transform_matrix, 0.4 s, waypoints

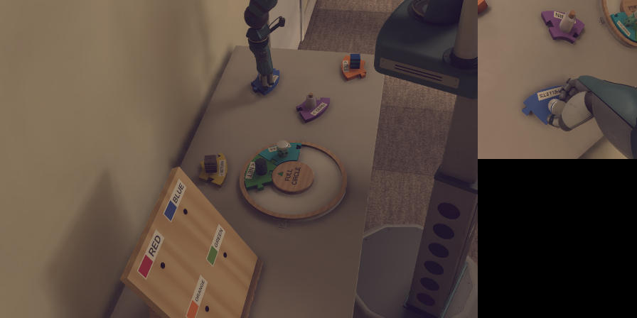R 611 -52 921, 41 -44 -80, -55 58 -60, 24, tips 13 32 124, 23 69 96, 4 73 100. Base. Camera -274 1238 2039, 45 -56 -70, -83 -55 -9
matrix: -0.731 -0.546 0.410 0.611 -0.682 0.584 -0.440 -0.052 0.001 -0.601 -0.799 0.921; gripper: 0.024; thumb: 0.013 0.032 0.124; index: 0.023 0.069 0.096; middle: 0.004 0.073 0.100
base: 0.000 0.000 0.000

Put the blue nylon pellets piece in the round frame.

matrix: -0.697 -0.574 0.429 0.599 -0.717 0.557 -0.420 -0.041 0.002 -0.600 -0.800 0.946; gripper: 0.008; thumb: 0.014 0.045 0.120; index: 0.023 0.068 0.096; middle: 0.005 0.071 0.100
